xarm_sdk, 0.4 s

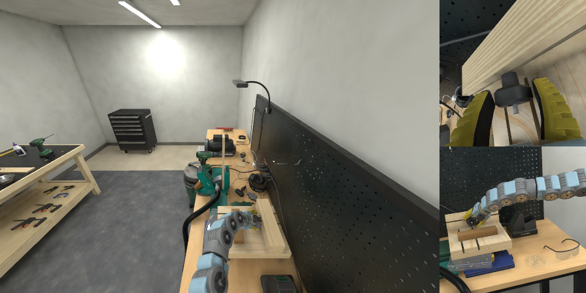R 817 262 1062, 77 -17 -61, -59 -54 -59, 58. Base. Camera 288 61 1812, 66 59 -47, 67 -75 0
arm.set_servo_cartesian([816.7, 262.4, 1061.5, -136.1, -31.5, -74.2])
arm.set_gripper_position(534)
base.move(0.0, 0.0, 0.0)

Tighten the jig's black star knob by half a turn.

arm.set_servo_cartesian([817.2, 262.0, 1060.5, -152.9, -37.1, -64.9])
arm.set_gripper_position(533)
base.move(0.0, 0.1, 0.0)
